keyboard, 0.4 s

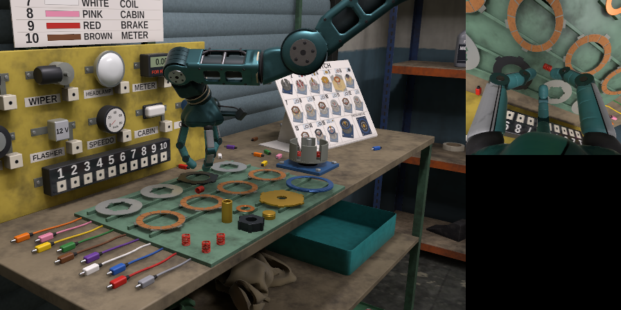R -68 334 1163, 0 100 0, -60 0 -80, 28, tips 0 -23 152, 19 11 152, -19 11 153. Base. Camera 414, 0 26 97, 100 -1 0

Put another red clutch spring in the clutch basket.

> f19
